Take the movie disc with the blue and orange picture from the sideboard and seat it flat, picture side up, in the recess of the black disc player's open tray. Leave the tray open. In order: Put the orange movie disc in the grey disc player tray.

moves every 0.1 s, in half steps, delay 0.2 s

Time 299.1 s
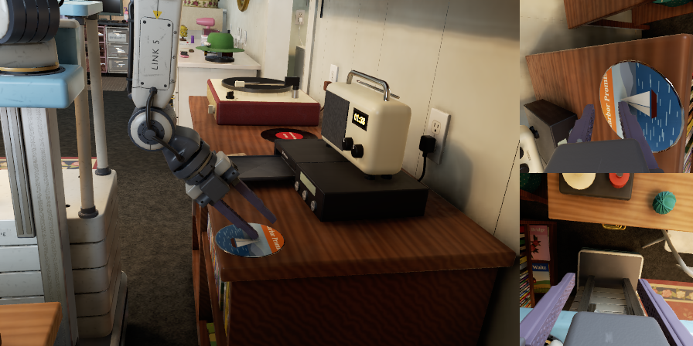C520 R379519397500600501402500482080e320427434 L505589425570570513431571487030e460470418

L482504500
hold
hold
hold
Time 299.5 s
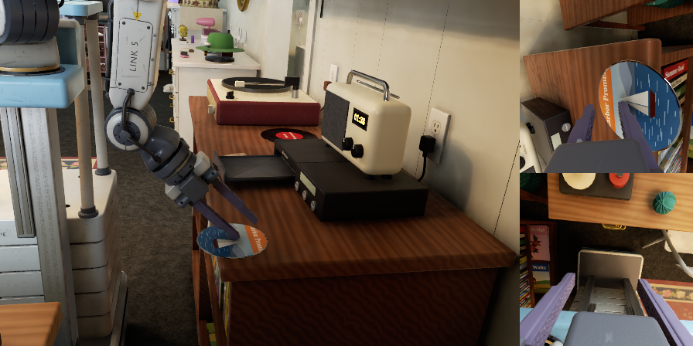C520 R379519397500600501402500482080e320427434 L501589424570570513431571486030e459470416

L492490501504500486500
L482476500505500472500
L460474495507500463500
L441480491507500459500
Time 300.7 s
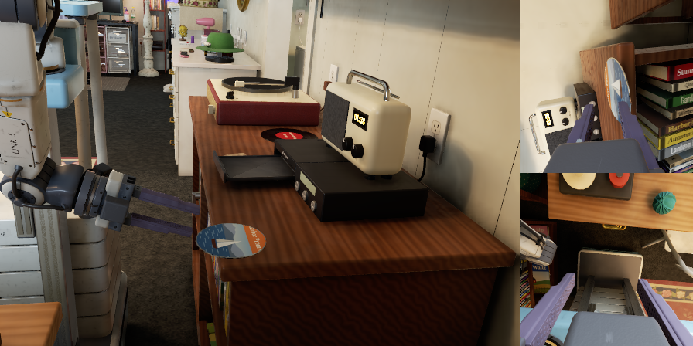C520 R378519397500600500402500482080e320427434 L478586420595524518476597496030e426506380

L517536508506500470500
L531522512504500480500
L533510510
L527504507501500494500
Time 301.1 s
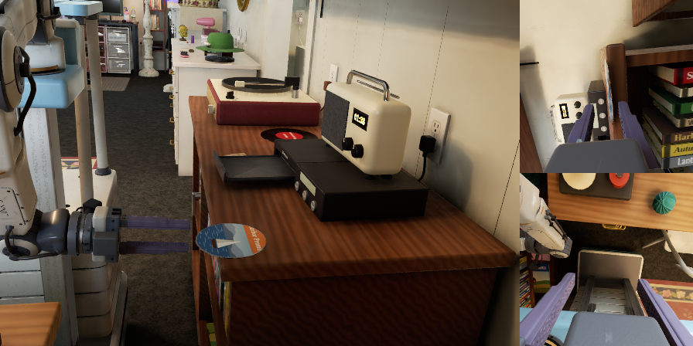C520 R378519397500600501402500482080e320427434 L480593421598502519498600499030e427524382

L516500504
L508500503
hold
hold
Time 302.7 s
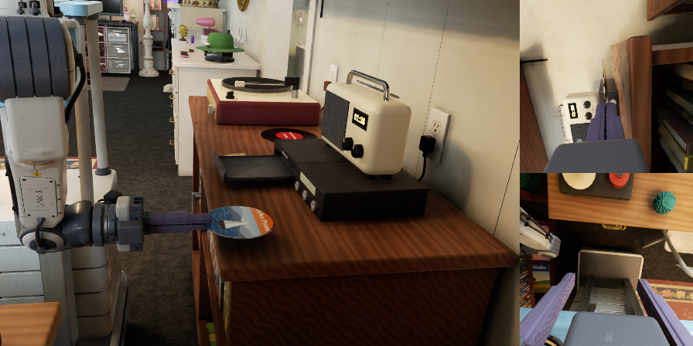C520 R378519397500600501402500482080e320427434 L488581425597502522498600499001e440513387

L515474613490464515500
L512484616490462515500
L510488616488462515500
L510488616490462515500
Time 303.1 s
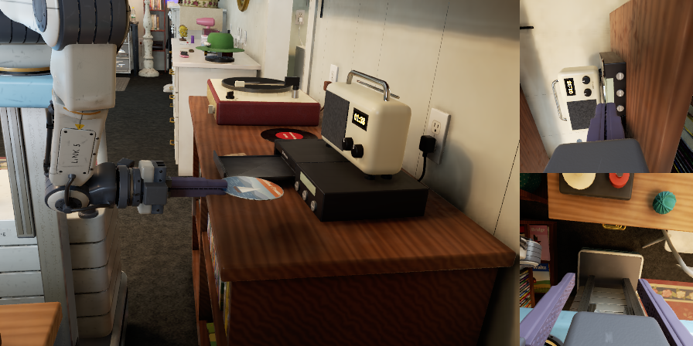C520 R378519397500600501402500482080e320427434 L492575443591512541490599492001e453500396

L508488616490462515500
L508486614490462515500
L508488614488462515500
L508486614488462515500
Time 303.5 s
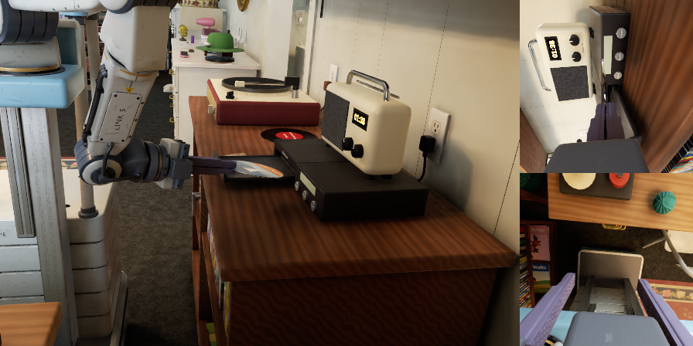C520 R379519397500600501402500482080e320427434 L494573463577523559484597483001e465490412

L506488614490462517500
L506488603490466515500
L504490583493472511500
L503494557495482507500
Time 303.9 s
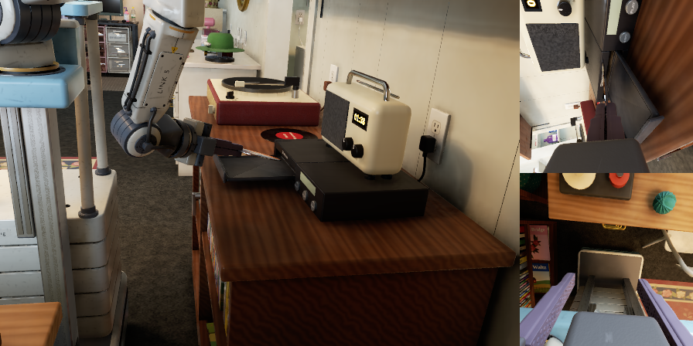C520 R379519397500600501402500482080e320427434 L495571482560534573480594473001e471478432

L500496530498490504500
hold
hold
hold
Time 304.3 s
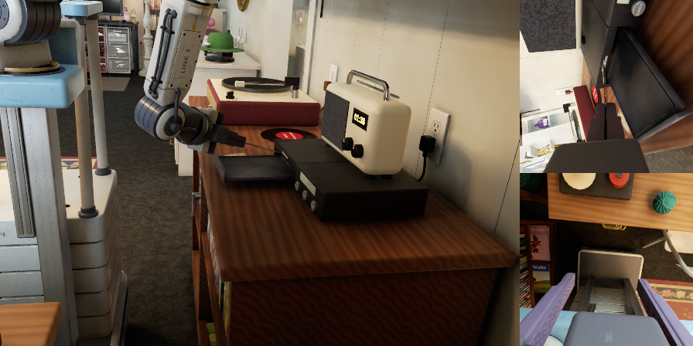C520 R379519397500600501402500482080e320427434 L496570489552537576479593469001e472473439

L501508506
L503516508
L506528513
L508536515
L508534515
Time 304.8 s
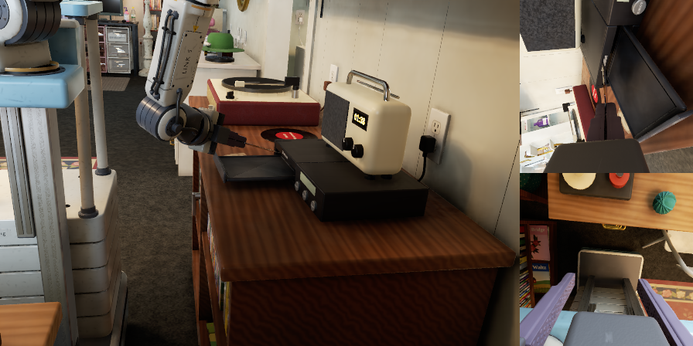C520 R379519397500600501402500482080e320427434 L496572489552537577479593469001e473476440

L505528513
L501516508
L500508504500500500530
hold
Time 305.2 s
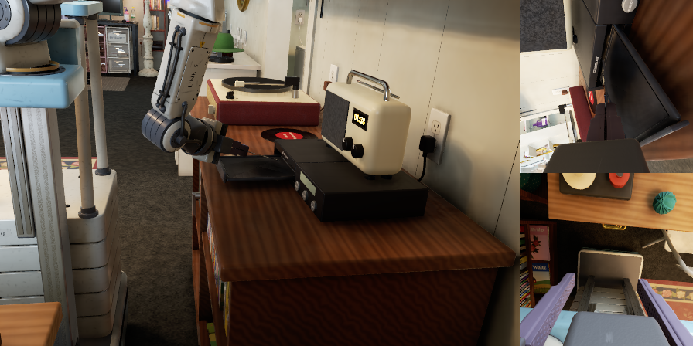C520 R379519397500600501402500482080e320427434 L498577491552537577479593469001e476481442

hold
hold
L500502502498500502500
L498508502487500508500
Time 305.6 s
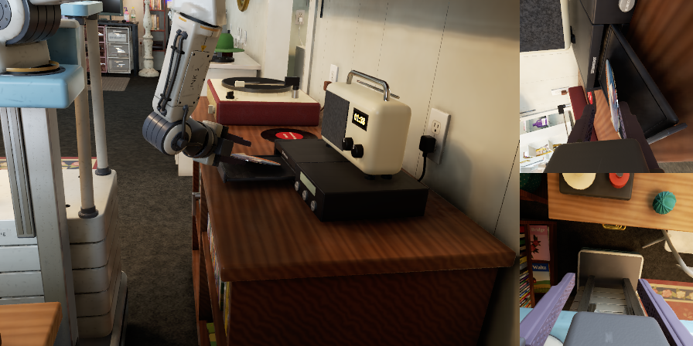C520 R379519397500600501402500482080e320427434 L498578491552537577479593469030e476481442

L498516502474500517500
L496518502465500524500
L496518500461500525500
L496518498461500525500
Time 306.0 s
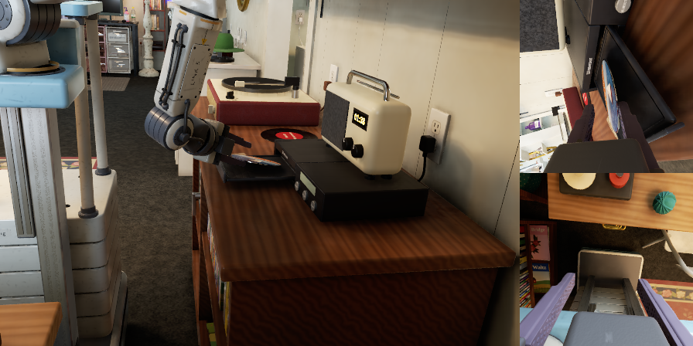C520 R379519397500600501402500482080e320427434 L498579491550547573473588461030e474474447

L494516497461500525500
L494514497461502525500
L494512497461502525500
L494512497463500526500
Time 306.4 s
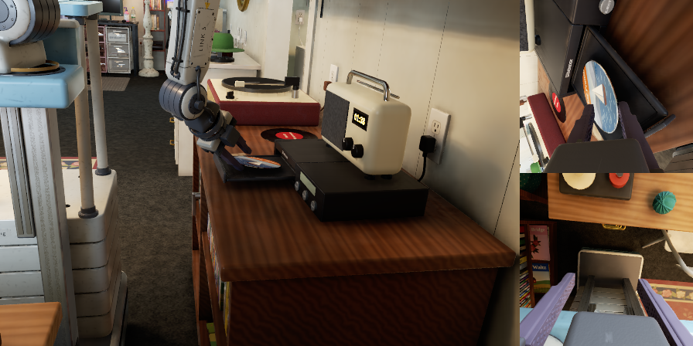C520 R379519397500600501402500482080e320427434 L497582491540570559461572442030e468463456

L495512495463500526500
L497508496474500517500
hold
hold
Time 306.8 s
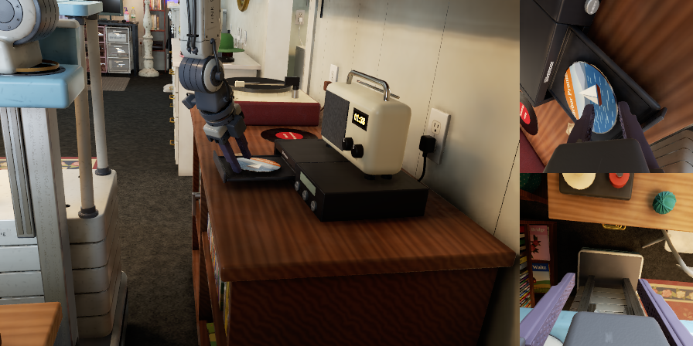C520 R379519397500600501402500482080e320427434 L497584490528586542451551429030e463457465

hold
hold
hold
hold
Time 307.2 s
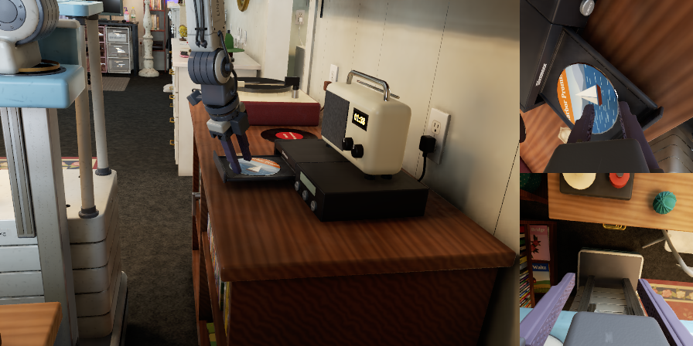C520 R379519397500600501402500482080e320427434 L497584490527588539450547427030e463456465

hold
L492500499
hold
hold
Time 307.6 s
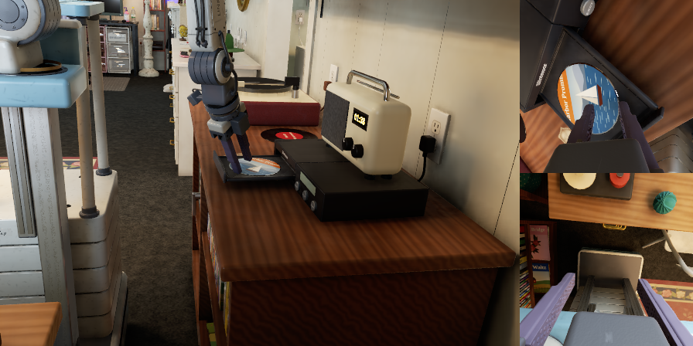C520 R379519398500600500402500482080e319427434 L497584490527588539450547427030e463456465

hold
L492488497
L489474493500500500503
L484452486
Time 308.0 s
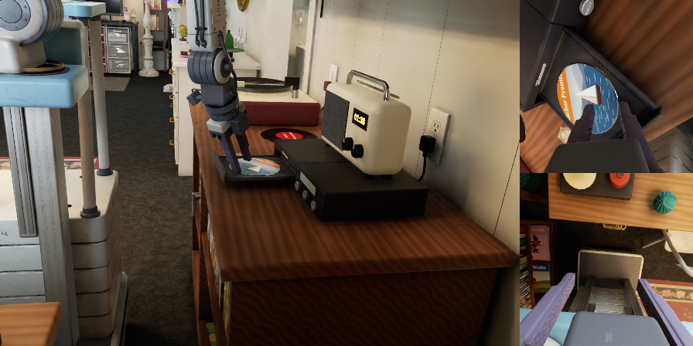C520 R379519398500600500402500482080e319427434 L497584490527588539450547427030e462455464

L479436477500500500517
L472422468
L465418459500500500520
L459416453
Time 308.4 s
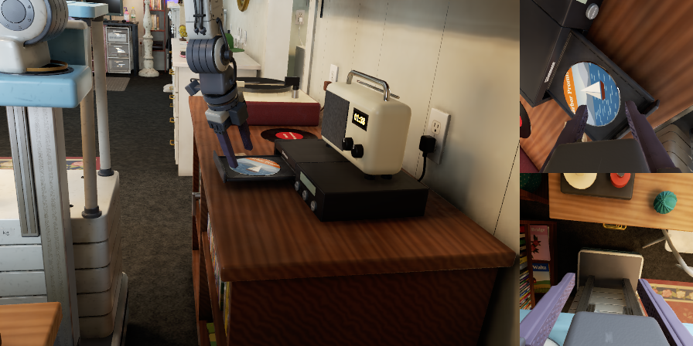C520 R380519398499600500402500482080e319427434 L495576487526588539450547427050e453446460

L463420455500500500509
L468432462
L475450473
L486474486498500502500
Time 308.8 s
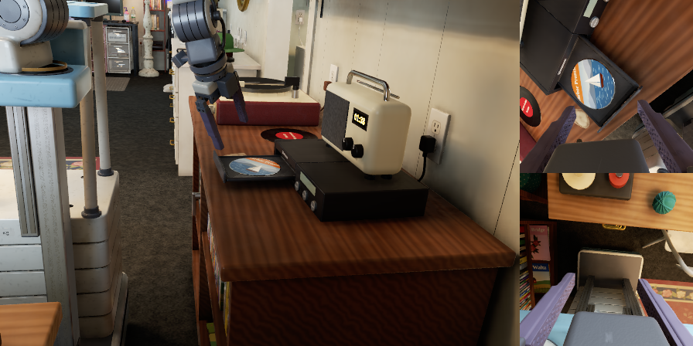C520 R378519397500600501402500482080e319427434 L489559478527588539450548428079e438435455

hold
hold
hold
hold
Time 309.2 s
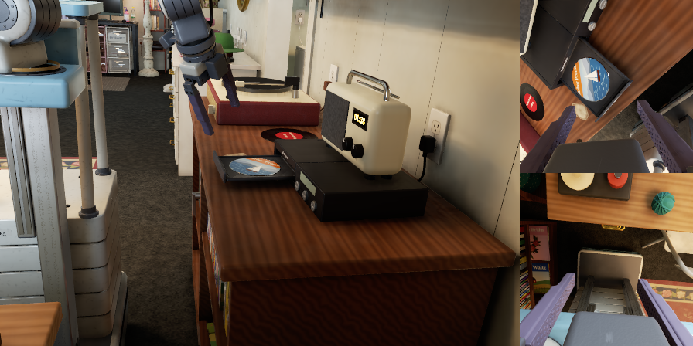C520 R377519396500600501402500482080e319427434 L486555475527588539450547427079e435434455

hold
L494498499
hold
hold
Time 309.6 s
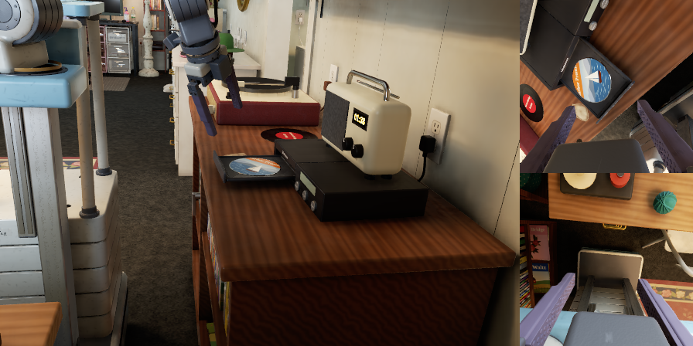C520 R379519398499600500402500482080e319427434 L488556476526589538450546427079e435434456

hold
hold
hold
hold
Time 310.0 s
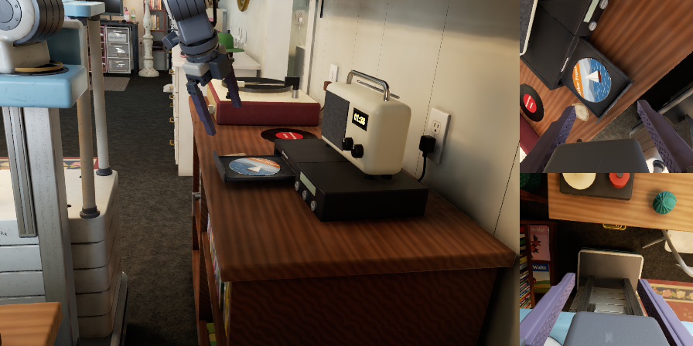C520 R378519397500600501402500482080e319427434 L487555476526588539450547427079e434434455

hold
hold
hold
hold
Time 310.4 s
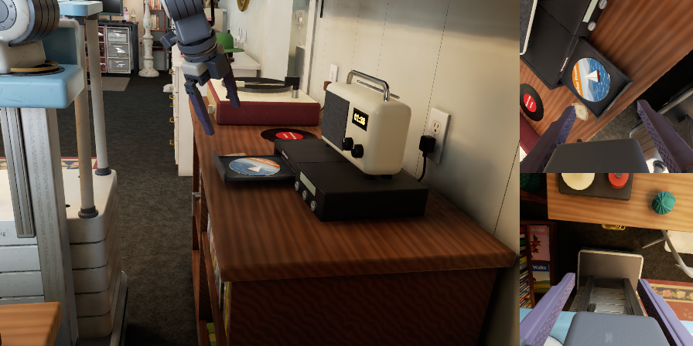C520 R378519397500600501402500482080e320427434 L487555476526588539450547427079e435434456

hold
hold
